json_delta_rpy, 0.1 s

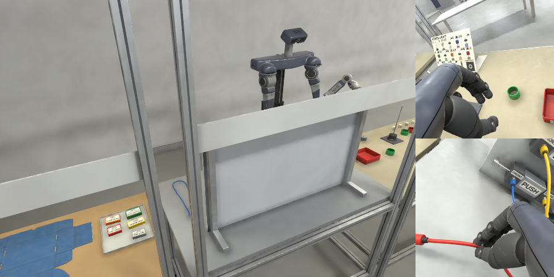R 518 -138 929, 2 12 -99, 99 -11 1, 0, tips 14 39 125, 23 49 125, 5 49 126, -10 43 56, -22 42 51. L 412 453 1102, 32 -8 -94, -78 -60 -21, 27, tips 15 -26 124, 23 -68 125, 6 -68 126, -10 -41 66, -22 -39 60. Base. Camera 1747 -1382 1917, -82 33 -48, 40 92 -5

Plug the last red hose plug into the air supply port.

{"right": {"position": {"x": -0.5, "y": -2.6, "z": -18.7}, "rotation": {"roll": 0.3, "pitch": 0.1, "yaw": -3.3}}}
